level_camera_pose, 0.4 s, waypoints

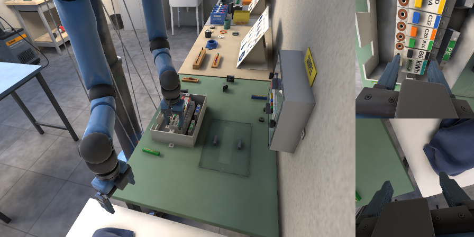R -230 606 338, 0 100 0, -45 0 -89, 94. L -69 659 704, 0 100 0, 96 0 -29, 56. Base. Camera 738, -6 67 74, 100 8 0
R442652335500600500455500411094 L483665426500600500596500471056 B500500500

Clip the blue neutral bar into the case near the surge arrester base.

L495649432501600500590499455030
